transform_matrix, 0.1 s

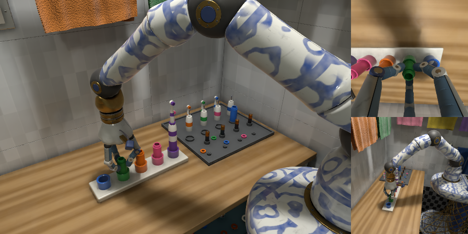R 536 276 74, 0 -2 -100, 50 87 -2, 21, tips 0 -19 146, 15 8 146, -17 9 146. Base. Camera -53 477 567, 72 -48 -50, -56 -83 -2
matrix: -0.867 0.498 -0.003 0.536 0.498 0.867 -0.024 0.276 -0.009 -0.022 -1.000 0.074; gripper: 0.021; thumb: 0.000 -0.019 0.146; index: 0.015 0.008 0.146; middle: -0.017 0.009 0.146
base: 0.000 0.000 0.000

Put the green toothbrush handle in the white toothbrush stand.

matrix: -0.867 0.498 -0.003 0.536 0.497 0.867 -0.023 0.277 -0.009 -0.021 -1.000 0.073; gripper: 0.006; thumb: 0.000 -0.007 0.141; index: 0.001 0.000 0.139; middle: -0.004 -0.001 0.139
